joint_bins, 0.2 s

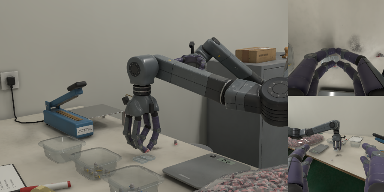R joints 4 12 6 128 86 -80 46, 579 -62 237, 28 95 -12, 96 -29 -2, 151, tips 22 -87 176, 22 87 176, -22 87 176, -22 -87 176. L joints 46 41 -43 91 58 -100 83, 702 293 39, 4 -4 -100, -64 -77 0, 0, tips 22 7 176, 22 -9 176, -22 -11 176, -22 12 176. Torso joints 541. Camera 496 1529 469, 15 -97 -20, -99 -15 -3

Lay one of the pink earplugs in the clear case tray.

128 128 128 128 128 128 128 255 128 128 128 128 128 128 128 128 128 128 128 128 126 127 127 127 126 130 128 0 128 128 128 128 128 128 128 128 128 128 128 128 128
